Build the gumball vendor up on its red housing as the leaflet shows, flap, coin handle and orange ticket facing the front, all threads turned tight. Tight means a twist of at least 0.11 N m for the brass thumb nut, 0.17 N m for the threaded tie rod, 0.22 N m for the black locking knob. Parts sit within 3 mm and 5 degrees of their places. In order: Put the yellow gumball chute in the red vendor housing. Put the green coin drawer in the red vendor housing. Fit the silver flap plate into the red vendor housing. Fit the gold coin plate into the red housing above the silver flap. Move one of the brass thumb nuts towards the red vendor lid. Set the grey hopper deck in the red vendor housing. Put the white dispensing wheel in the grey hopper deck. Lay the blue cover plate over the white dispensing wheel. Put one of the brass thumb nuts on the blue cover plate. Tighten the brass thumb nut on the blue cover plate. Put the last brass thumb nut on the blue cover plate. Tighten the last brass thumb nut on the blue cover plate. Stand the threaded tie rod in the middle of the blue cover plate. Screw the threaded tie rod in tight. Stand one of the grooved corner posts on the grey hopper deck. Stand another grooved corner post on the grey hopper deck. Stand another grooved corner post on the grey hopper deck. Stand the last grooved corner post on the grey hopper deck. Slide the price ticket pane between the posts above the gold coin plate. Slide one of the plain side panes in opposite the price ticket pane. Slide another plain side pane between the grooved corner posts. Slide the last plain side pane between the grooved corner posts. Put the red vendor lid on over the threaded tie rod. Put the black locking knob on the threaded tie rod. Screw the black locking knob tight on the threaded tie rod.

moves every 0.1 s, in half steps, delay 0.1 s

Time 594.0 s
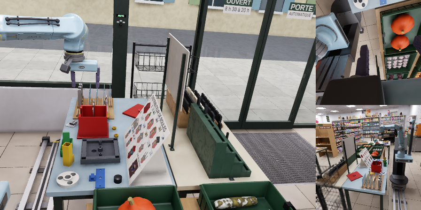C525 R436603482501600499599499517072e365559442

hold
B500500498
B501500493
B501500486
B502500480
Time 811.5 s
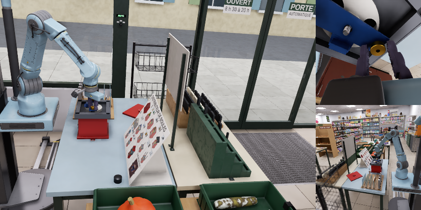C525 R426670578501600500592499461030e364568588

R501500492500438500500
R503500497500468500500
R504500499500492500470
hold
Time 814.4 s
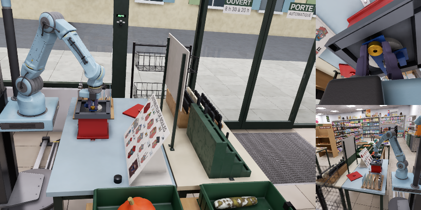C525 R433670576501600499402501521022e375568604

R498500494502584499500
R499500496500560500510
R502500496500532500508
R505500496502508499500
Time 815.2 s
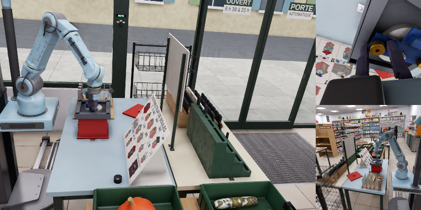C525 R433670574500600499421501561030e376569605

R503500513500398500500
R501500513500396500500
R498500513499398498500
R496500514499396498500
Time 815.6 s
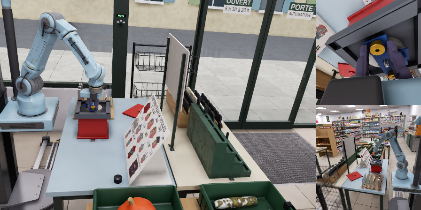C525 R434671577501600499401501489030e374568602

R495500512498396501500
R494500511498396501500e486498478
R489500509500396500500e483498478
R487500506500400500500
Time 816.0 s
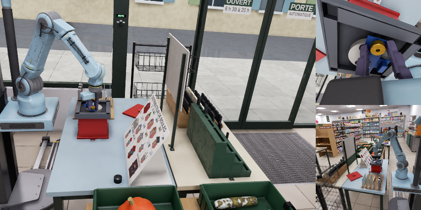C525 R432671580501600499438500422030e371568598

R491500505500418500500
R493500501500442500500
R495500497500470500500
R499500496500490500470
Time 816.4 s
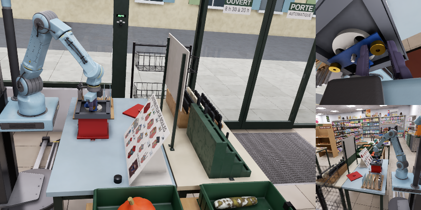C525 R430671580501600500485500401030e369567596

hold
R499500498
hold
hold
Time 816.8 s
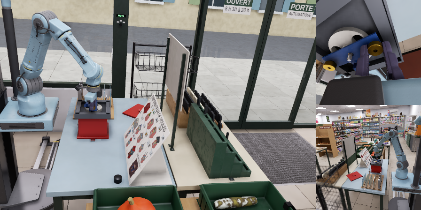C525 R430671579501600500489500401023e369567596

hold
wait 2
R503500503500524500500
R505500503500550500500
R508500501500576500500
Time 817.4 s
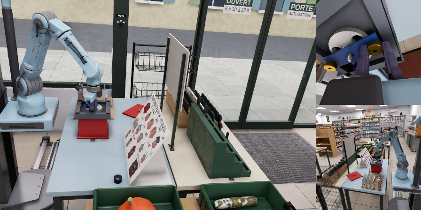C525 R430671579501600499477500403022e369568597

R510500499500588500500
R507500499500568500500
R506500500500538500500
R503500500500534500500
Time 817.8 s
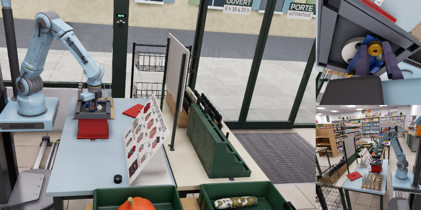C525 R432671579501600499435500424022e371568599

R504500499500546500500
R504500499500548500500
R504500499500542500500
R504500499502536499500
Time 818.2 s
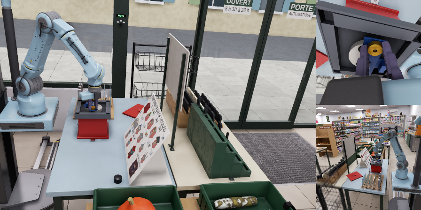C525 R432671578501600499414500449022e373568601

R504500499502530499500
R503500500500520500500
hold
hold
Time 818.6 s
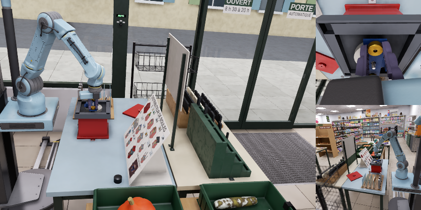C525 R433671577501600499407500464023e373568601

R501500502502502499510
R501500502502502499509
hold
hold
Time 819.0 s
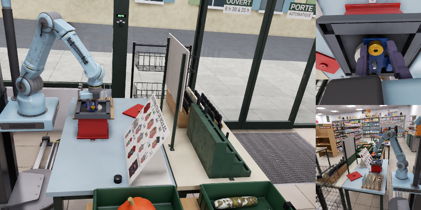C525 R433671578501600499407501464033e373568601

R501498502
R504486502
R505470503
R504450517500502500500
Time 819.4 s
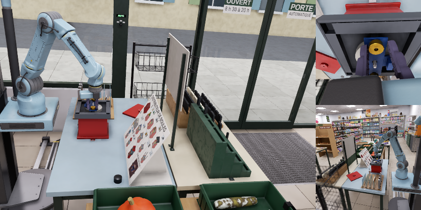C525 R433669578501600499406501465032e373568602

R503442537
R507462566500506500500
R511490591500508500504
R512506606501508502500
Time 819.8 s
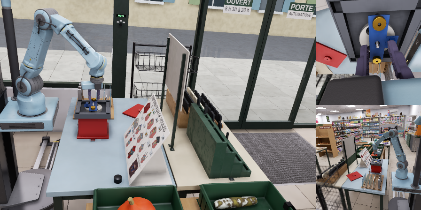C525 R435659589501600499405501468032e367565608

R511508604500508500500
R511510604500510500500e508502525
R510510606500508500500
R511510604500508500500
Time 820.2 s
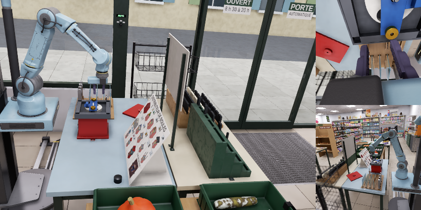C525 R437661609501600499404501474036e368565613

R511510604502508499500
R511512604503508500500
R510516600501508502500
R509534577500506500500
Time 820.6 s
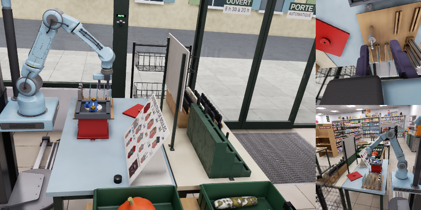C525 R440664635501600500402501481036e374567623

R505552549500504500500
R504550520
R501538507
R499518498502500499500
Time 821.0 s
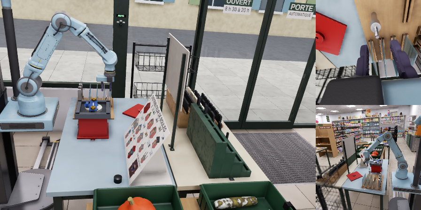C525 R441673644501600499401501483036e380571626

hold
R500500500
hold
R500502500
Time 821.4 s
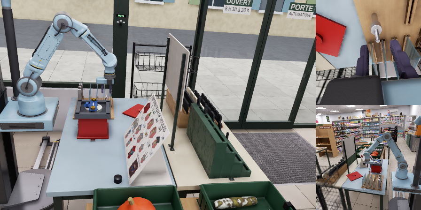C525 R441675644501600500401501483036e380571626

R499514498
R496530498498498501500
R496544498
R497552500
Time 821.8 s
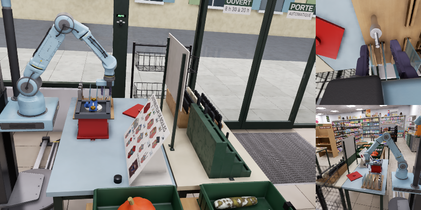C525 R440681644501600499402501482036e384573627

R500552500
R500548500
R497536500
R496522498
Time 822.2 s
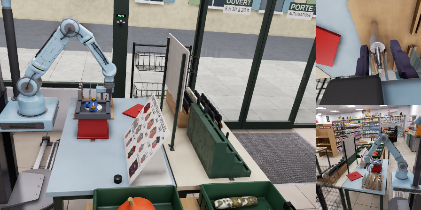C525 R440691644501600499402501482036e390577629

hold
R499502498
R500500500500500500464
hold
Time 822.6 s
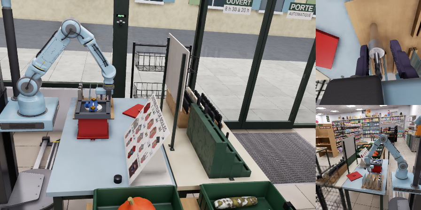C525 R440692643501600499402501482036e390577629

hold
hold
hold
hold
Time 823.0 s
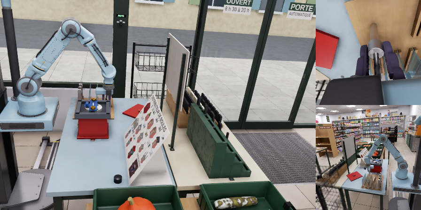C525 R440692643501600499402501482024e390577629

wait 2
R500482500
R500462500
R500434500
R500416500e450468482
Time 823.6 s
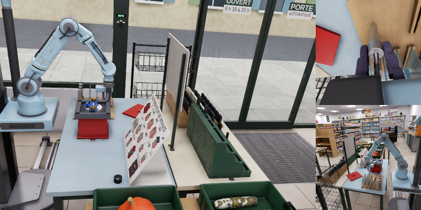C525 R440684644501600499402501482024e385574628

R498404494
R497400484
R495404467
R492408451
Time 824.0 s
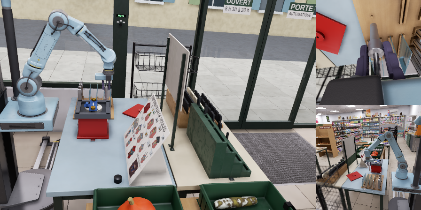C525 R439663640501600499402501482024e372567623

R490422434
R488436423
R486450411
R484458405
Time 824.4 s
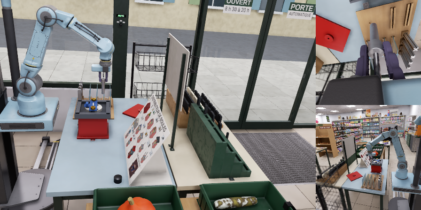C525 R437649626501600499402501482024e364563619

R484462402499500498500
R486464401
R485466404
R487476408500502500500
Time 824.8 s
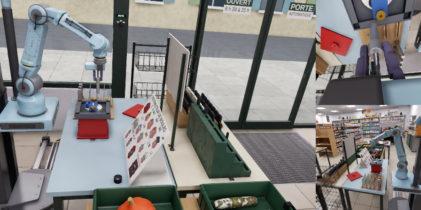C525 R433641605502600499402501482024e357561615

R488506428
R492536451
R497544476
R499534493
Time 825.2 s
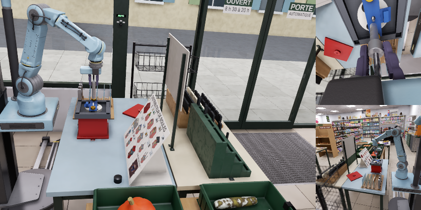C525 R431645590502600499401501483024e358562611

R500518500
hold
R500500500
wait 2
R498504501
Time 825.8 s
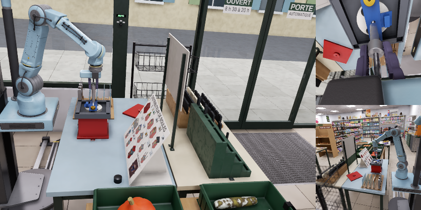C525 R431648590502600499401501483024e359562611

R497508500
R499508498
R500508500
R500510500
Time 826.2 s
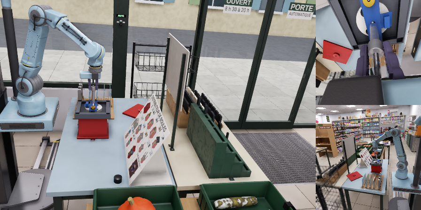C525 R431649590502600499401501483024e359562611

R500510500
R500508500
R500506500
R500504500
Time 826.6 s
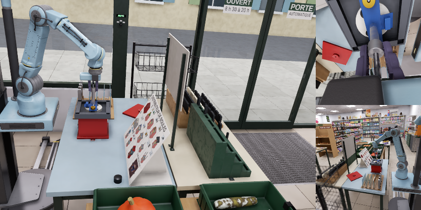C525 R431651590502600499401501483024e360562611

hold
hold
R502500499500522500500
R503500497501546502500
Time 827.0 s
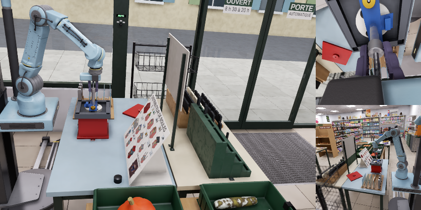C525 R431651590501600499401501489024e360562611

R502500493501574502500
R501500492502594499500
R498498491502602499500
R498500491502604499500
